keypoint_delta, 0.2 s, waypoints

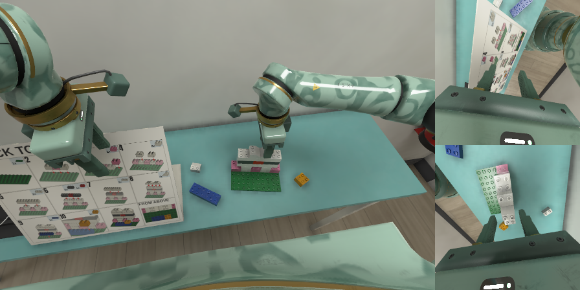R 135 470 300, 10 100 0, -3 0 100, 48. L -211 316 178, 0 100 1, 26 1 -97, 48. Base. Head -9 57. Camera 620, 0 84 54, 100 0 0

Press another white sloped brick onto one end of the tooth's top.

R438495499513501511452501495 L500501500 B500500500
